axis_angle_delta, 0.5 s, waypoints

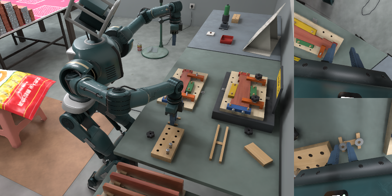R 468 -119 805, 0 1 -100, 10 99 1, 23. L 351 379 990, 0 0 -100, -17 98 0, 41. Base. Camera 643 -985 1605, -27 75 -60, 95 31 -3

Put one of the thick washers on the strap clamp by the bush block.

right position: 2.1 15.0 6.8; rotation: 0.21 -0.96 0.20 0.1; gripper: 0.0
left position: 0.0 0.0 0.0
base: 0.0 0.0 0.0
